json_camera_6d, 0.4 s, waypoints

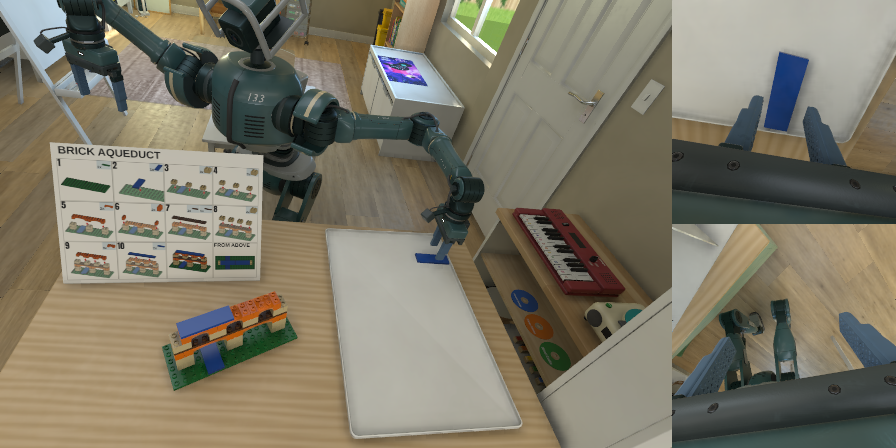R -560 -304 879, -17 73 66, -89 -40 22, 110. L 284 70 1022, -17 73 66, -7 -67 73, 44. Base. Camera 1526, 17 -73 -66
{"right": {"position": [-0.560, -0.304, 0.879], "rotation": [-0.422, 0.551, -0.720, -0.891, -0.400, 0.216], "gripper": 0.110}, "left": {"position": [0.284, 0.070, 1.022], "rotation": [-0.983, -0.077, -0.164, -0.069, -0.675, 0.735], "gripper": 0.044}, "base": [0.000, 0.000, 0.000]}

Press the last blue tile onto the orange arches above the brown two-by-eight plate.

{"right": {"position": [-0.560, -0.304, 0.879], "rotation": [-0.422, 0.551, -0.720, -0.891, -0.400, 0.216], "gripper": 0.110}, "left": {"position": [0.279, 0.089, 1.040], "rotation": [-0.984, -0.077, -0.164, -0.070, -0.675, 0.735], "gripper": 0.044}, "base": [0.000, 0.000, 0.000]}
